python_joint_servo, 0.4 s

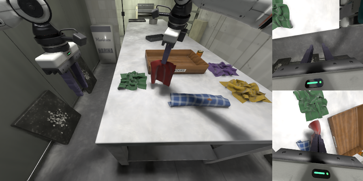R joints 112 24 -94 70 96 -91 -17, 603 -150 201, 26 -1 -97, 85 -47 23, 3. L joints 117 50 -99 105 110 -97 -34, 429 230 161, 0 0 -100, -100 -1 0, 40. Torso joints 397. Base. Head 0 45. Camera 151 0 429, 71 0 -71, 0 -100 0
right.servo_j([1.950, 0.416, -1.646, 1.215, 1.677, -1.590, -0.292])
right.gripper.move(0.003)
left.servo_j([2.040, 0.864, -1.722, 1.834, 1.916, -1.690, -0.595])
left.gripper.move(0.040)
torso.move(0.397)
base.move(0.000, 0.000, 0.000)
head.move(-0.001, 0.784)

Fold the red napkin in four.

right.servo_j([1.932, 0.442, -1.670, 1.134, 1.633, -1.514, -0.544])
right.gripper.move(0.006)
left.servo_j([2.040, 0.865, -1.722, 1.835, 1.916, -1.689, -0.595])
head.move(-0.003, 0.783)
